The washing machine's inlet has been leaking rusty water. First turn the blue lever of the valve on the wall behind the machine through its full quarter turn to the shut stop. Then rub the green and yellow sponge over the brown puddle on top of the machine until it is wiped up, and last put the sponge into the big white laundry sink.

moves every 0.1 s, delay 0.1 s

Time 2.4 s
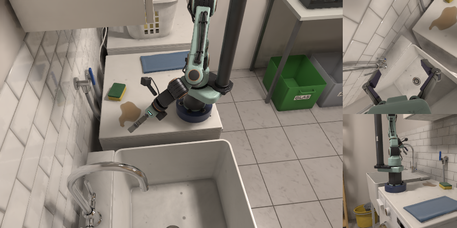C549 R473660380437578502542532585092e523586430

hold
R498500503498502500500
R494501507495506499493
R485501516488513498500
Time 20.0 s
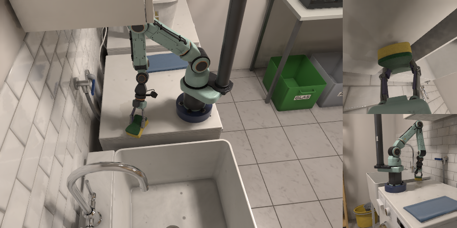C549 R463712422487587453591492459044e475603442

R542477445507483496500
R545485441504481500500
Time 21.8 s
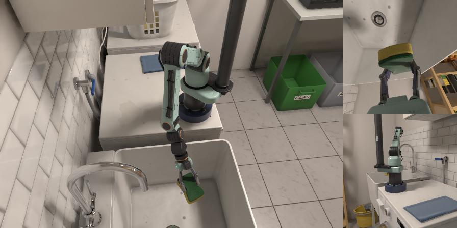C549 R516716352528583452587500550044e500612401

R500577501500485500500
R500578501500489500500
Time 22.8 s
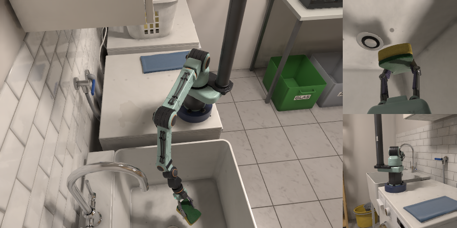C549 R516773351537583458575500567044e494667390

R500551501
R500537501
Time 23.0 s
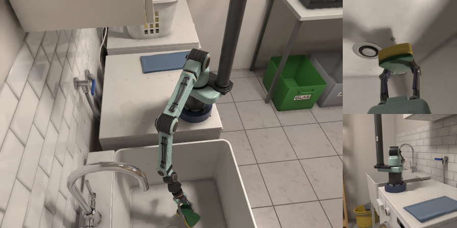C549 R516784352537583458575500566044e496679392

R500527501
hold
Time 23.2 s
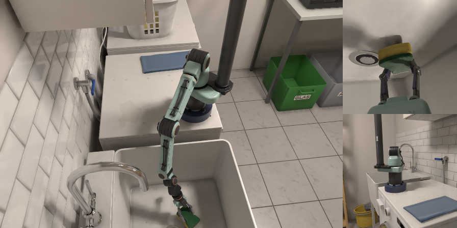C549 R516792352537583458575500566044e498688396

hold
hold
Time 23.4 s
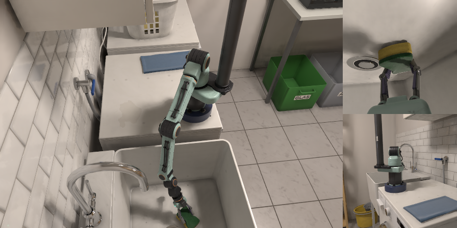C549 R516794352537583458575500566044e498690397

R500502500
hold
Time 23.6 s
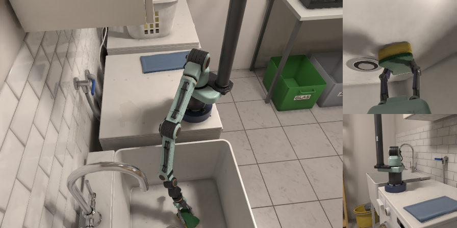C549 R516794352537583458575500566044e498691397

hold
hold
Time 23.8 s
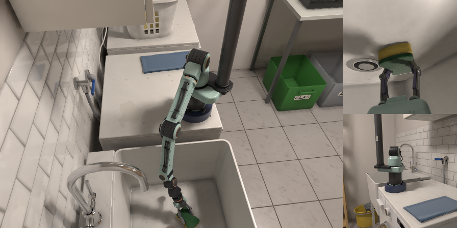C549 R516795352537583458575500566044e498691397

R500501500501500500539
hold
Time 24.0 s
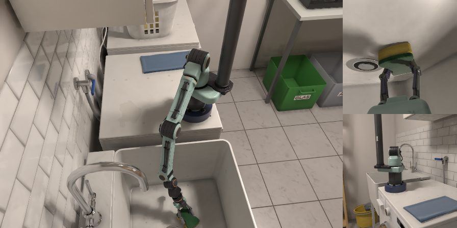C549 R516795352537583458575500566044e498691397

hold
hold
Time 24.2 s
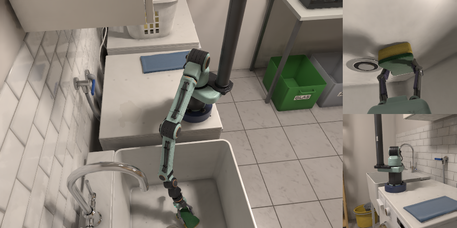C549 R516795352537583459575500566057e499691397

hold
hold
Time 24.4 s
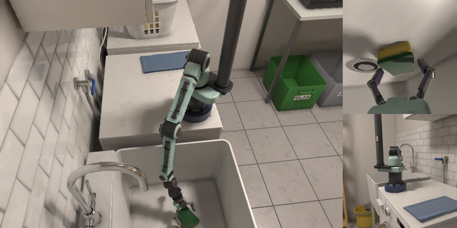C549 R516795352537583459575500566084e499691397

hold
hold
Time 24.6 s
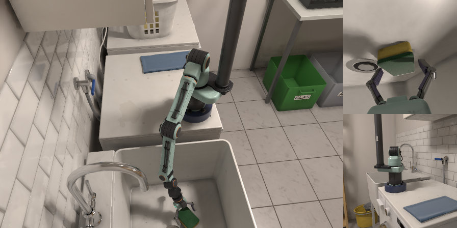C549 R516795352537583459575500566083e499691397

hold
hold
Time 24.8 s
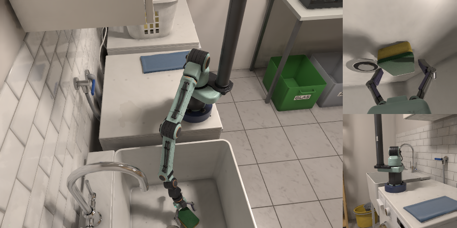C549 R516795352537583459575500566083e499691397

R500499500
R500494499
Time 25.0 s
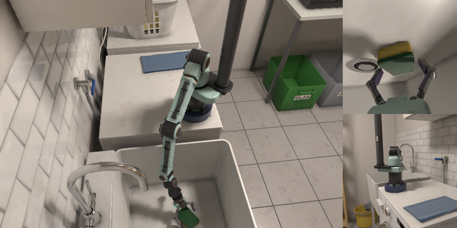C549 R516795352537583459575500566083e499691397

R499486499
R499472498
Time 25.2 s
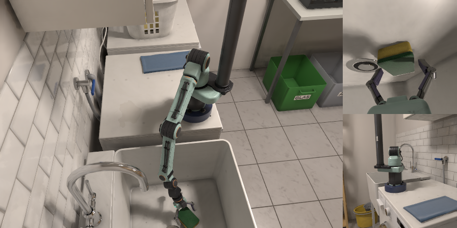C549 R516795352537583459575500566083e498691397

R498457498
R498443497
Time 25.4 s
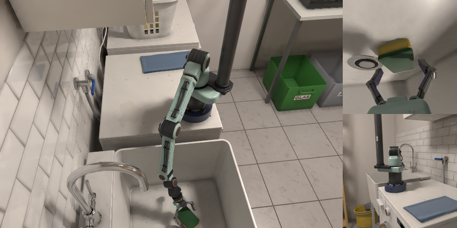C549 R516790351537583459575500566083e497684394

R497434497
R497429496500500500500
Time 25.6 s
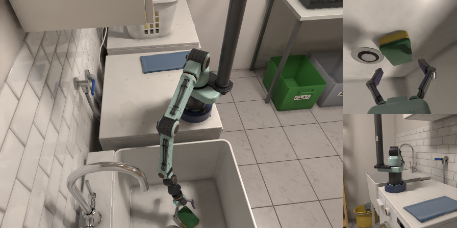C549 R516782351537583459575500566083e495674391

R497427496
R497425496
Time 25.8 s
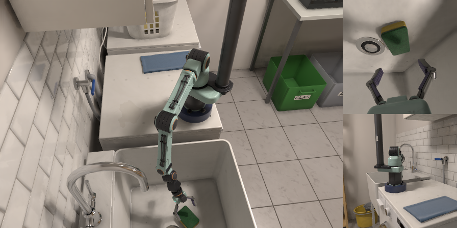C549 R515774351537583459575500566083e495668390

R497425496
R497425496
